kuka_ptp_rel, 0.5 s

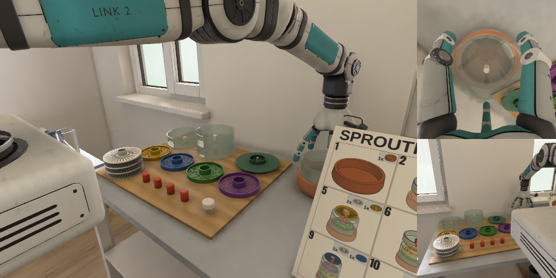R joints 12 77 36 0 66 -102, 787 -147 101, 0 0 -100, 0 100 0, 158, tips 0 -91 146, 85 -28 147, 53 73 147, -53 72 147, -85 -28 147. Torso joints 734. Base. Camera 81 -346 434, 67 64 -36, 67 -74 -6

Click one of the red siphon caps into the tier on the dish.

PTP_REL {A1 -3.58, A2 -16.51, A3 24.77, A4 0.00, A5 -8.26, A6 3.57}
GRIP(142.3)
SET_thumb({thumb_x 0.0, thumb_y 13.1, thumb_z 0.1})
SET_index({index_x -11.5, index_y 3.0, index_z 0.1})
SET_middle({middle_x -7.6, middle_y -9.0, middle_z 0.4})
SET_ring({ring_x 7.4, ring_y -9.7, ring_z 0.3})
SET_little({little_x 12.1, little_y 3.8, little_z -0.6})
